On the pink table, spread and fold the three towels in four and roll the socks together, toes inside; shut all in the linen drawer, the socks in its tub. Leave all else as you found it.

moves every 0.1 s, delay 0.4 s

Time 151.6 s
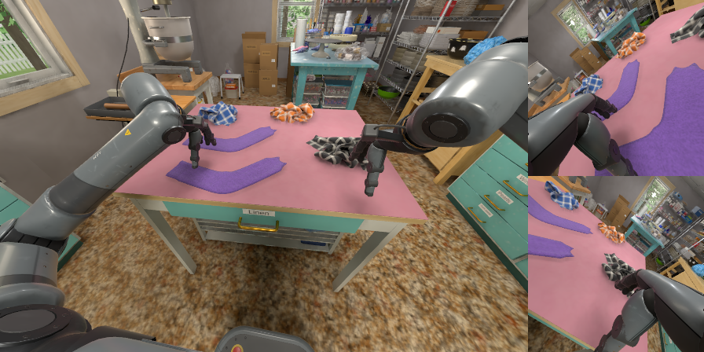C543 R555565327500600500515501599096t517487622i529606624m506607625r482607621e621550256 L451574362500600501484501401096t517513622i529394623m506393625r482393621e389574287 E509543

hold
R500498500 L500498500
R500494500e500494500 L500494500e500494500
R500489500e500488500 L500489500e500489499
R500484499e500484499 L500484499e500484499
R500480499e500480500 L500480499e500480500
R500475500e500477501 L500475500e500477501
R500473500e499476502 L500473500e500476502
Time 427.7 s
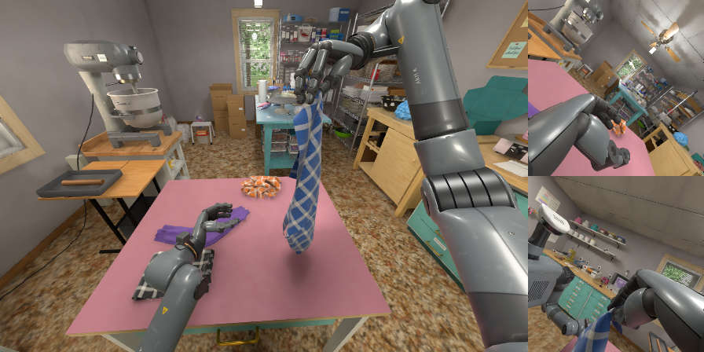C535 R520512341454581463421444475000t514542623i524550625m506554626r487547621e580545305 L471601349585515550550499414045t517484623i526423625m506423625r485422621e428624220 E500534

R501500505501508500500 L509504503500503500500
R502499505500508500500 L510504503501503499500
R501499505500509500500 L510503503501503499500
R501500505500509500500 L510503503500503499500t500499500i500501500
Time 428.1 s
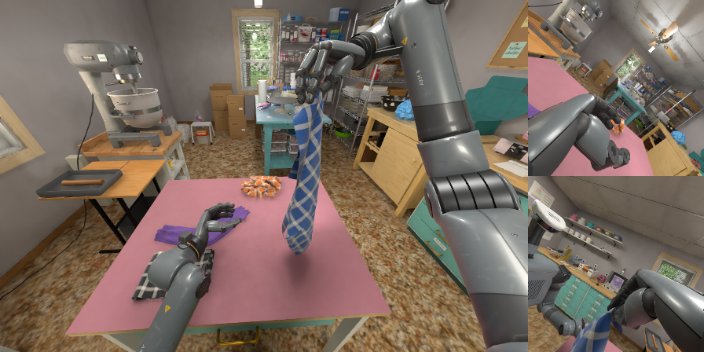C535 R520512342451581467420444480000t514542623i524550625m506554626r487547621e582546304 L473602350587514548548499413045t517484623i526423625m506423625r485422621e428624221 E500534

R502500505500509500500 L510504503500503500500m500501500
R502500504500509500500 L510504503500503500500
R502500505500509500500 L510503503500503499500
R501500505501509500500 L509504503500503499500
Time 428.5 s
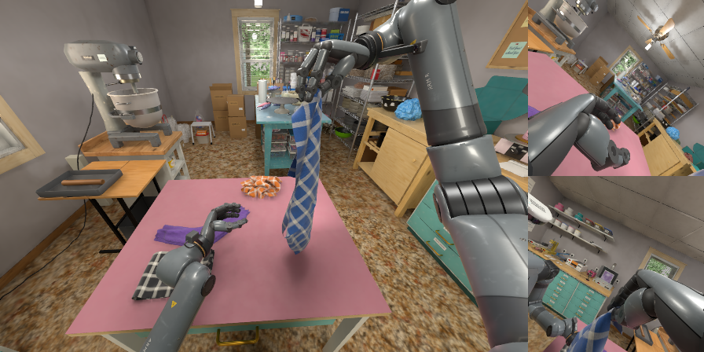C535 R520512345448581473418444491000t514542623i524550625m506555626r487547621e586548302 L478603351589513544544499410045t517484623i526423625m506423625r485423621e427624224 E500534

R501500505500509500500e511501493 L509504503500503500500
R501500505500509500500 L510503503500503500500
R501499504500509500500 L510504503500503499500
R502499504500509500500 L510503503501503499500i500501500r500501500
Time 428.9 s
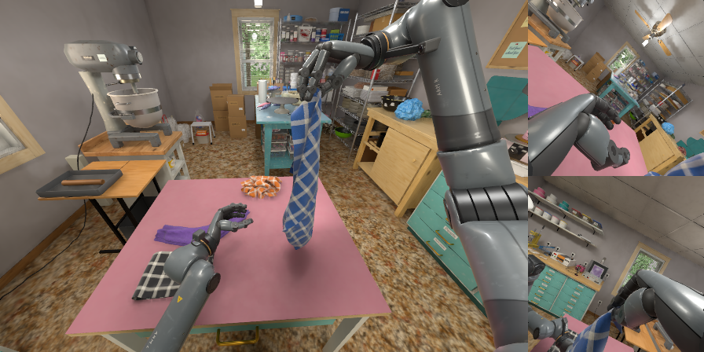C535 R521512347444581481417444502000t514542623i524550625m506555626r487547621e589549300 L482605352591512539540498408043t517483623i526424625m506423625r485423621e426624227 E500534

R501500505500509500500 L510503503501503500500t500499500m500501500
R501500505501509500500 L510504503500503500500t501500500m500501500
R501500505500509500500 L510503503500503499500t500499500
R502500505500509500500 L510504503500502499500
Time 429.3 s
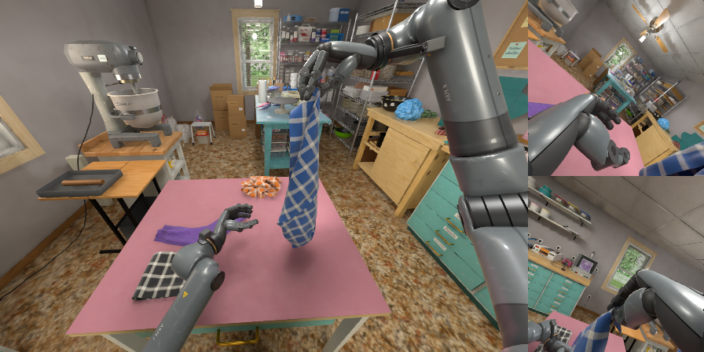C535 R521512350442581488418444514000t514542623i524550625m506555626r487547621e594550297 L487607354593511535535499407043t517483623i526424625m506423625r485423621e425624231 E500534

R501499505500509500500 L510504503500502500500
R501499505500509500500 L510503503500503500500r500501500
R501500504500508500500 L509503502500503499500t500499500
R500500503500507500500 L507503502500502499500
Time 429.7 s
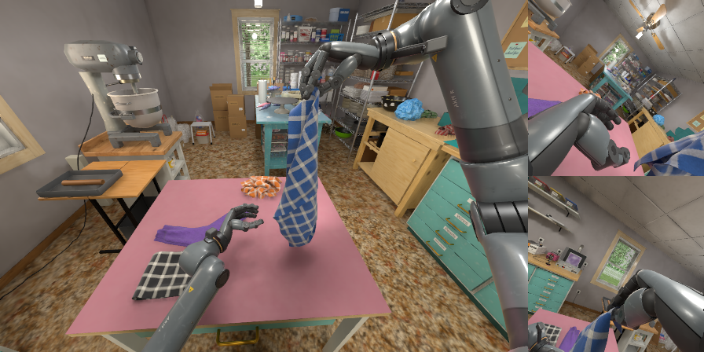C535 R522512353441581497421444525000t514542623i524551625m506555626r487547621e597551294 L492609355594510531532499405042t517483623i526425625m506424625r485424621e425624234 E500534

R501500503500506500500 L505502502500502500500
R501500502500504500500 L504501501
hold
L501500500
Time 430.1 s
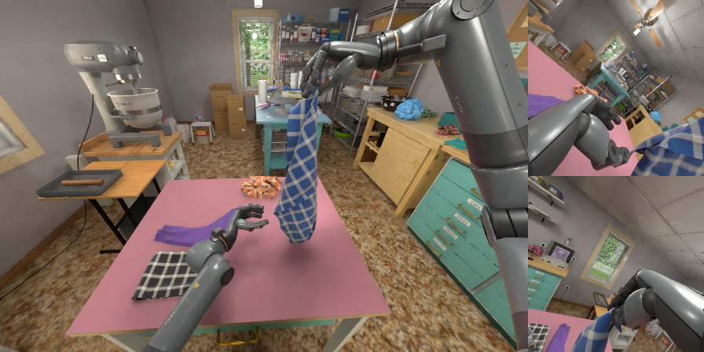C535 R522512355441581504425444535000t514542623i524551625m506555626r487547621e600551292 L496610356596509528528498404041t517482623i526425625m506424625r485425621e424624238 E500534

hold
hold
hold
hold
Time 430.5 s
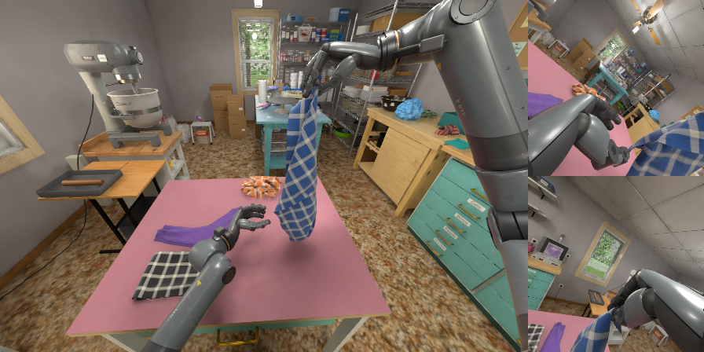C535 R522512355441581506426444537000t514542623i524551625m506555626r487547621e601551291 L497610356596510526527498404041t517482623i526425625m506424625r485425621e424624239 E500534

hold
hold
hold
hold
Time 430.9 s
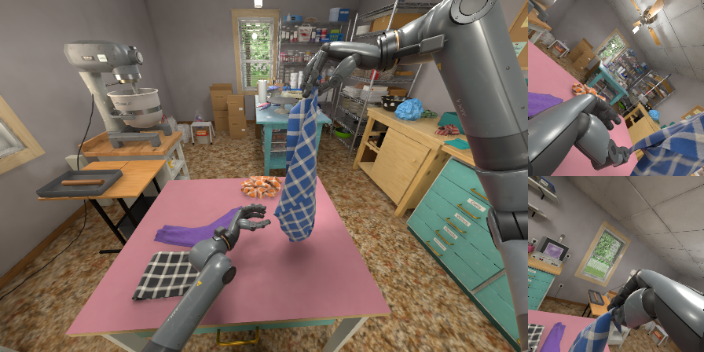C535 R522512355441581506426444537000t514542623i524551625m506555626r487547621e601551291 L497610356596510526527498404041t517482623i526425625m506424625r485425621e424624239 E500534

hold
hold
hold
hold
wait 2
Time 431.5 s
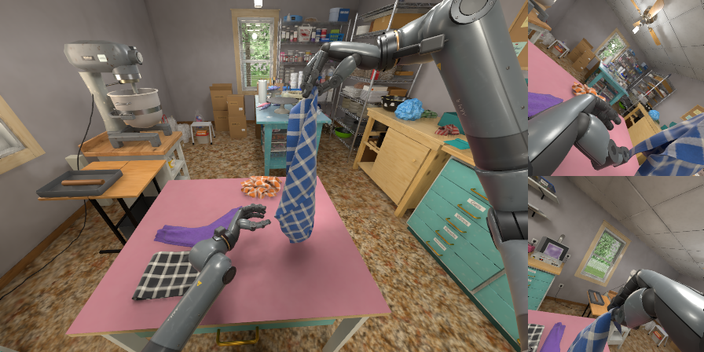C535 R522512355441581506426444537000t514542623i524551625m506555626r487547621e601551291 L497610356596510526527498404041t517482623i526425625m506424625r485425621e424624239 E500534

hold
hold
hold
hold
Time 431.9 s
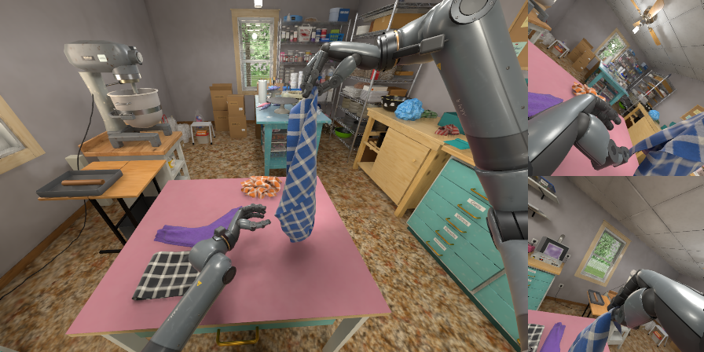C535 R522512355441581506426444537000t514542623i524551625m506555626r487547621e601551291 L497610356596510526527498404041t517482623i526425625m506424625r485425621e424624239 E500534

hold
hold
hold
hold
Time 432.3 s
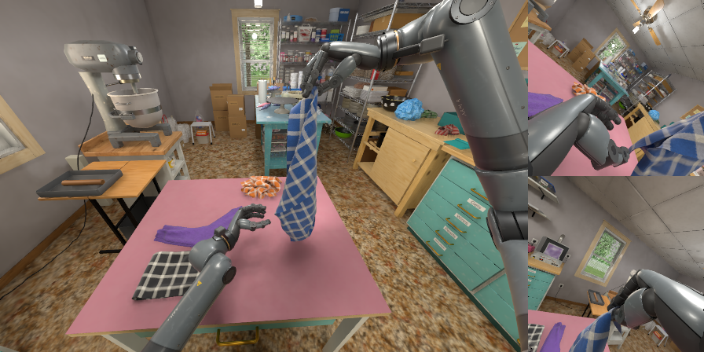C535 R522512355441581506426444537000t514542623i524551625m506555626r487547621e601551291 L497610356596510526527498404041t517482623i526425625m506424625r485425621e424624239 E500534

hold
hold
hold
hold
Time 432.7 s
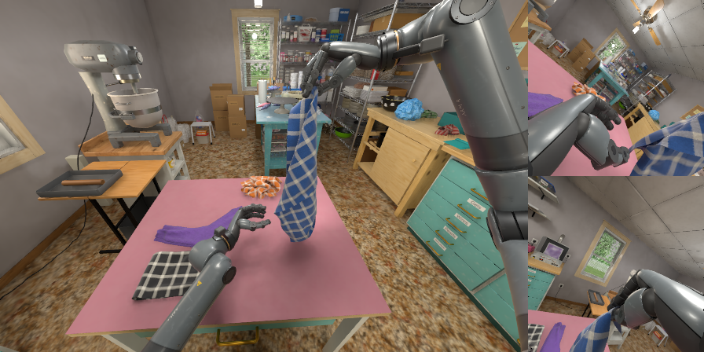C535 R522512355441581506426444537000t514542623i524551625m506555626r487547621e601551291 L497610356596510526527498404041t517482623i526425625m506424625r485425621e424624239 E500534

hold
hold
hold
L503501500500499500500
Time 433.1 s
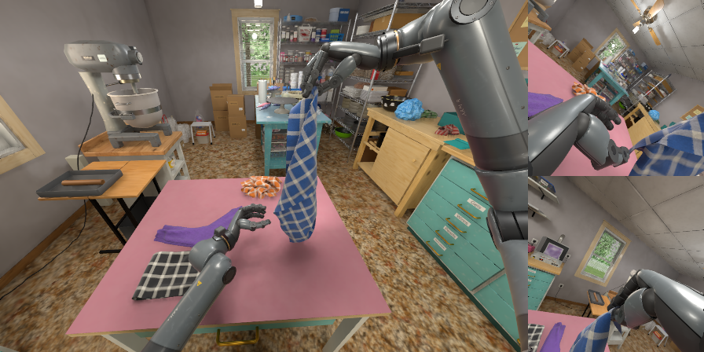C535 R522512355441581506426444537000t514542623i524551625m506555626r487547621e601551291 L497610356596510526527498404041t517482623i526425625m506424625r485425621e424624239 E500534

L507502500501498499500
L512503500501496499500
L515504501500495500500
L517503502500495499500
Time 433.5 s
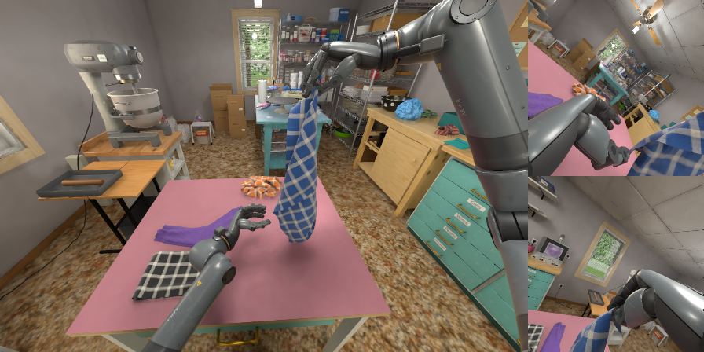C535 R522512355441581506426444537000t514542623i524551625m506555626r487547621e601551291 L497610357596510527527498404041t517482623i526425625m506424625r485425621e425624238 E500534

L519504503500495499500i500501500
L519503504m500501500
L519502505500499500500i500501500m500501500r500502500e516499505
L518502507t500496500i500503500m500501500r501506500e510499509
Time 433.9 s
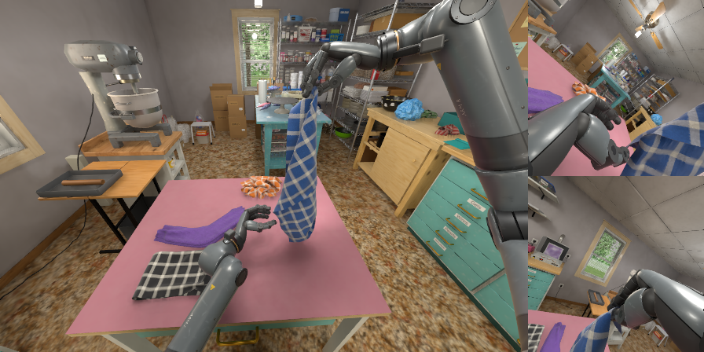C535 R522512355441581506426444537000t514542623i524551625m506555626r487547621e601551291 L503612357594508533533499406041t517482623i526425625m506424625r485425621e439626235 E500534

L517502507t500498500i500501500m500502500r500501500e509498510
L516501507t500496500i500503500r500504500e507498510
L513501507t500501500i500501500m500499500r500499500e506499510
L509500505t500501500i500499500m500501500r500499500e504499508
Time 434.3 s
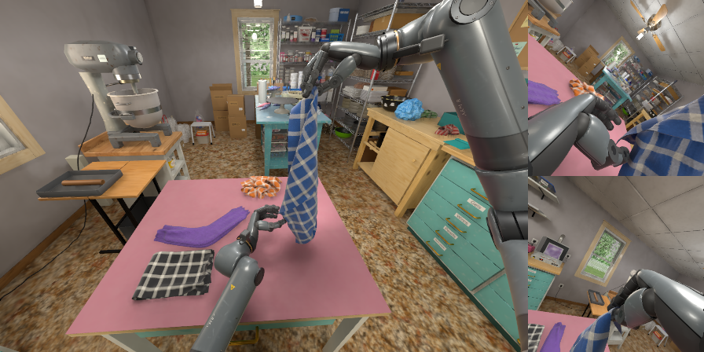C535 R522512355441581506426444537000t514542623i524551625m506555626r487547621e601551291 L512613360593508536536499407039t517481623i526426625m506425624r485427621e448626236 E500534

L506500503t500501500i500499500e503499505
L503500502m500501500e502500503
Lr500499500e501500501
hold
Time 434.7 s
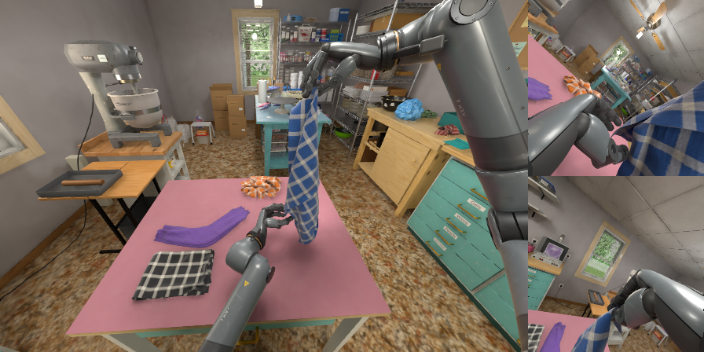C535 R522512355441581506426444537000t514542623i524551625m506555626r487547621e601551291 L517614363593508536536498407036t517480623i526428625m506426625r485428621e450625241 E500534

hold
hold
hold
hold
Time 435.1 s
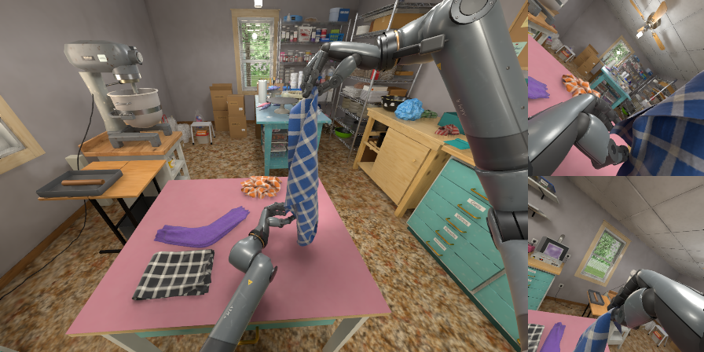C535 R522512355441581506426444537000t514542623i524551625m506555626r487547621e601551291 L518614363593508536536498407036t517480623i526427625m506427624r485427621e451625241 E500534

hold
hold
hold
hold
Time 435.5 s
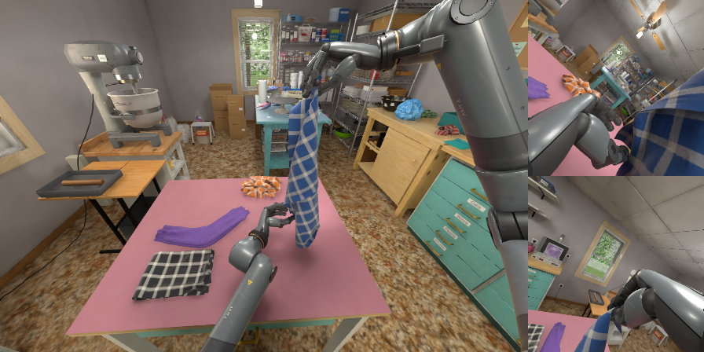C535 R522512355441581506426444537000t514542623i524551625m506555626r487547621e601551291 L518614363593508536536498407036t517480623i526427625m506427624r485427621e451625241 E500534

hold
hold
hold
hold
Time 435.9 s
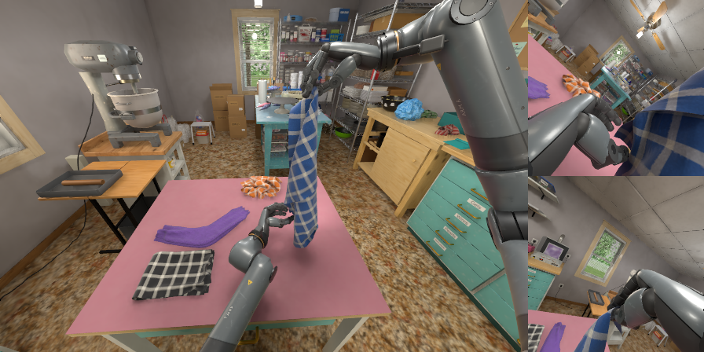C535 R522512355441581506426444537000t514542623i524551625m506555626r487547621e601551291 L518614363593508536536498407036t517480623i526427625m506427624r485427621e451625241 E500534

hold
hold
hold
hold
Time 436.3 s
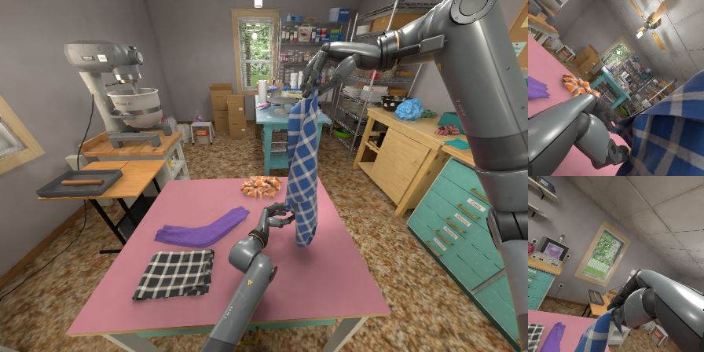C535 R522512355441581506426444537000t514542623i524551625m506555626r487547621e601551291 L518614363593508536536498407036t517480623i526427625m506427624r485427621e451625241 E500534

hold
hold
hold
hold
